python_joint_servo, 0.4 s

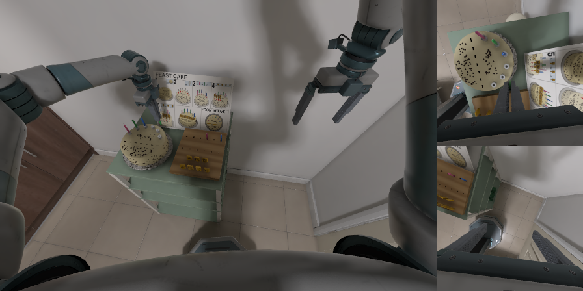R joints 142 -16 144 121 -129 -45 -63, 491 -347 333, -1 0 -100, 0 -100 0, 128. L joints 87 35 -97 77 89 -80 120, 710 255 165, 0 0 -100, 98 -22 0, 6. Torso joints 853. Base. Camera 130 -3 709, 59 -4 -81, -6 -100 0
right.servo_j([2.472, -0.287, 2.518, 2.119, -2.259, -0.782, -1.095])
right.gripper.move(0.128)
left.servo_j([1.512, 0.607, -1.696, 1.352, 1.557, -1.400, 2.100])
left.gripper.move(0.006)
torso.move(0.853)
base.move(0.000, 0.000, 0.000)

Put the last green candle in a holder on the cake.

right.servo_j([2.471, -0.286, 2.518, 2.119, -2.259, -0.781, -1.095])
left.servo_j([1.500, 0.664, -1.682, 1.309, 1.554, -1.406, 2.001])
left.gripper.move(0.000)
